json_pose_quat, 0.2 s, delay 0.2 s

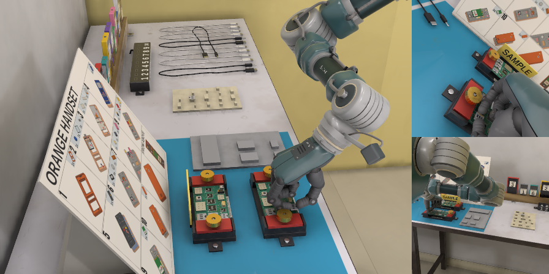R 426 87 28, 1 1 -100, 100 5 1, 1, tips 18 34 106, 18 56 108, 7 44 71, -10 40 63, -21 39 57. Base. Camera 631 740 616, -7 -84 -54, -100 9 -2
{"arm": {"position": [0.426, 0.087, 0.028], "rotation": [0.002, 0.687, 0.726, 0.005], "gripper": 0.001, "thumb": [0.018, 0.034, 0.106], "index": [0.018, 0.056, 0.108], "middle": [0.007, 0.044, 0.071], "ring": [-0.010, 0.040, 0.063], "little": [-0.021, 0.039, 0.057]}, "base": [0.000, 0.000, 0.000]}

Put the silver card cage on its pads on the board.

{"arm": {"position": [0.426, 0.086, 0.019], "gripper": 0.000, "thumb": [0.018, 0.036, 0.106], "index": [0.019, 0.055, 0.108], "little": [-0.021, 0.039, 0.058]}, "base": [0.000, 0.000, 0.001]}
